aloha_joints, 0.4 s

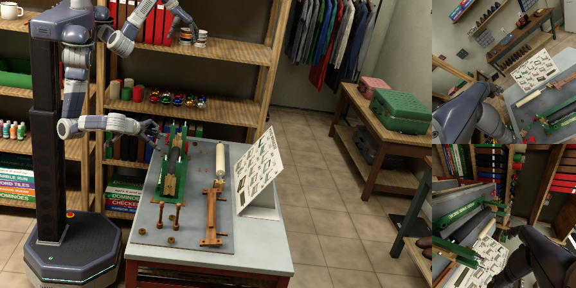R joints 88 14 -45 103 75 -96 -137, 435 -318 279, 84 5 -54, -6 100 0, 96, tips 15 -12 123, 23 106 124, 6 106 125, -10 40 66, -21 38 61. L joints -59 98 34 80 -74 -111 -14, 480 15 637, 0 0 -100, -100 0 0, 96, tips 15 12 123, 21 -106 124, 4 -106 125, -13 -107 122, -28 -104 102. Torso joints 747. Base. Camera 515 -1877 1114, 9 88 -46, 99 -3 14
[-1.037, 1.714, 0.595, 1.389, -1.291, -1.939, -0.247, 1.00, 0.015, 0.012, 0.123, 0.021, -0.106, 0.124, 0.004, -0.106, 0.125, -0.013, -0.107, 0.122, -0.028, -0.104, 0.102, 1.540, 0.244, -0.789, 1.797, 1.307, -1.670, -2.384, 1.00, 0.015, -0.012, 0.123, 0.023, 0.106, 0.124, 0.006, 0.106, 0.125, -0.010, 0.040, 0.066, -0.021, 0.038, 0.061, 0.747, 0.000, 0.000, 0.000]

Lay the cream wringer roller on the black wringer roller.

[-1.036, 1.714, 0.595, 1.392, -1.291, -1.939, -0.249, 1.00, 0.015, 0.012, 0.123, 0.021, -0.106, 0.124, 0.004, -0.106, 0.125, -0.013, -0.107, 0.122, -0.028, -0.104, 0.102, 1.539, 0.243, -0.790, 1.799, 1.305, -1.670, -2.383, 1.00, 0.015, -0.012, 0.123, 0.023, 0.106, 0.124, 0.006, 0.106, 0.125, -0.010, 0.040, 0.066, -0.021, 0.039, 0.061, 0.747, 0.014, -0.002, 0.182]
